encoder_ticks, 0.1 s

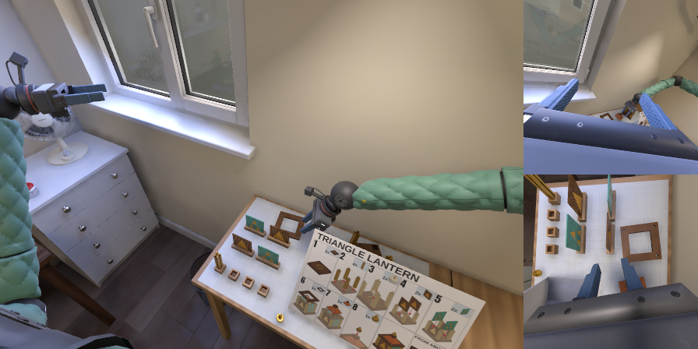R joints 86 28 -120 101 -87 32 -27, 687 42 147, -4 48 -88, 100 7 0, 37. L joints 5 40 45 115 -72 79 -25, 585 608 608, 70 -71 -7, -69 -70 19, 110. Torso joints 902. Base. Camera 142 30 867, 70 23 -67, 31 -95 0
3022,2368,680,3202,1057,2415,1743,37,2100,2498,2564,3356,1228,2946,1766,110,902,0,0,2048

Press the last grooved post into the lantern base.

3021,2314,675,3198,990,2380,1865,38,2100,2498,2564,3357,1228,2946,1767,110,902,0,0,2048
